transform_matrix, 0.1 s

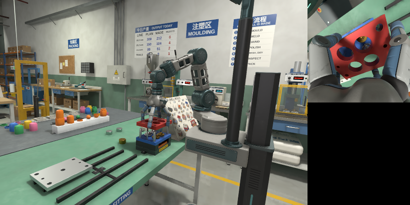R 352 160 953, 1 1 -100, 96 28 1, 130, tips 0 -74 157, 109 0 149, 0 75 158, -110 0 149. Base. Camera -150 972 1207, 53 -83 -15, -84 -54 5
matrix: -0.284 0.959 0.007 0.352 0.959 0.284 0.006 0.160 0.004 0.008 -1.000 0.953; gripper: 0.130; thumb: 0.000 -0.074 0.157; index: 0.109 0.000 0.149; middle: 0.000 0.075 0.158; ring: -0.110 0.000 0.149
base: 0.000 0.000 0.000

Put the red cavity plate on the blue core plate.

matrix: -0.284 0.959 0.006 0.351 0.959 0.284 0.006 0.160 0.003 0.008 -1.000 0.951; gripper: 0.115; thumb: 0.000 -0.048 0.158; middle: 0.000 0.035 0.156; ring: -0.109 0.000 0.149
